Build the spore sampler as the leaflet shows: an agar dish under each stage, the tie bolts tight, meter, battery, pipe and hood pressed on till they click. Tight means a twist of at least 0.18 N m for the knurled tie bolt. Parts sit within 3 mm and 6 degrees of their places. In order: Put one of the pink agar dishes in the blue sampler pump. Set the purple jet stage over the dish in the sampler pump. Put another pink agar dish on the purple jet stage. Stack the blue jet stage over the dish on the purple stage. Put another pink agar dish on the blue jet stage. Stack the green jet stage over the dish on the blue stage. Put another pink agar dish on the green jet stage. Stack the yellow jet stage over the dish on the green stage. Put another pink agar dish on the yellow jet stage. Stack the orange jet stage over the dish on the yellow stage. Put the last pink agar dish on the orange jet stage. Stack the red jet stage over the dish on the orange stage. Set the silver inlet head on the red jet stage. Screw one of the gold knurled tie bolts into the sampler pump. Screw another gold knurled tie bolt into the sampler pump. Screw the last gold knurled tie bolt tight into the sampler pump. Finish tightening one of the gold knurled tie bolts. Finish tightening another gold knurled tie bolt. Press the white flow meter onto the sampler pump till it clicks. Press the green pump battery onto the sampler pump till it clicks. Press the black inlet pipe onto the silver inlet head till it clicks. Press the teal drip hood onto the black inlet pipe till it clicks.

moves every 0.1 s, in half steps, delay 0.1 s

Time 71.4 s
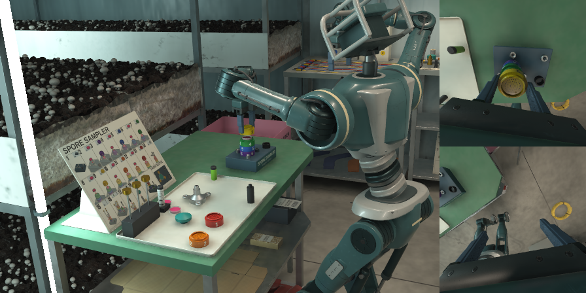C520 R609616785499600499571501570110e681575765 L514664746500600500565500576057e500599673

L500512497
L498524496
L498530496
L498524499
L500520500
L500516500
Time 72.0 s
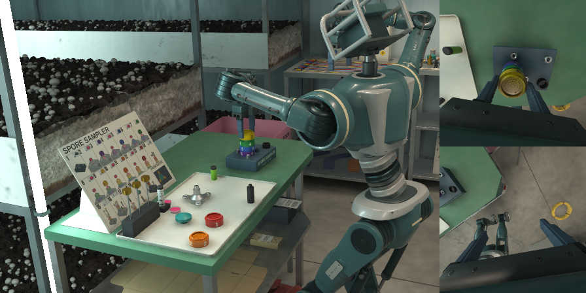C520 R609616785499600499571501570110e681575765 L514669746500600500565500576057e499602672

hold
hold
hold
L500502500
L500500500500500500509
hold
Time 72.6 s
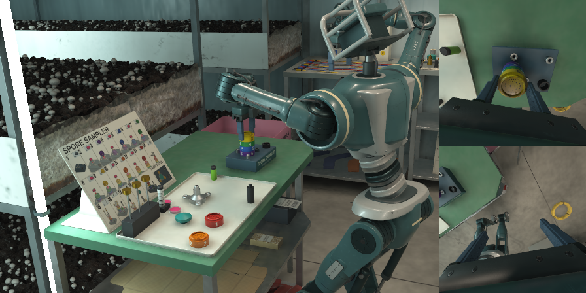C520 R609616785499600499571501570110e681575765 L514671746500600500565500576057e499602673

hold
hold
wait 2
L498480499
L495462494500498500500
L479456474500490500500
